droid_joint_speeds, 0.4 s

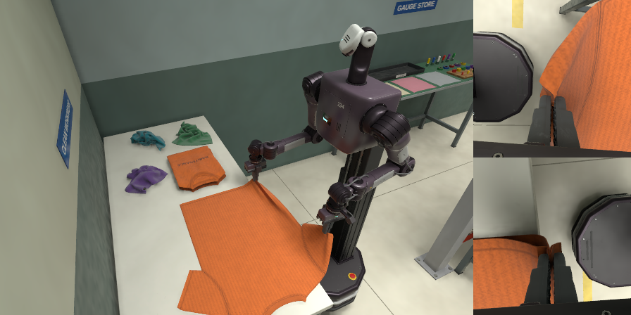R joints -13 3 -4 106 47 -93 -131, 361 -265 852, 0 0 -100, -100 1 0, 4. L joints -40 -7 6 135 -10 -88 -89, 273 235 923, 11 0 -99, 99 -1 11, 3. Torso joints 863. Base. Camera 911 842 1921, -30 -74 -60, -92 39 -3

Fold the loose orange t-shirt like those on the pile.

[0.24, 0.20, -0.18, -0.14, 0.13, -0.26, 0.08, 1.00, 0.42, 0.00, -0.01, -0.02, 0.02, -0.24, 0.01, 1.00, 0.000, 0.000, 0.000, 0.000]
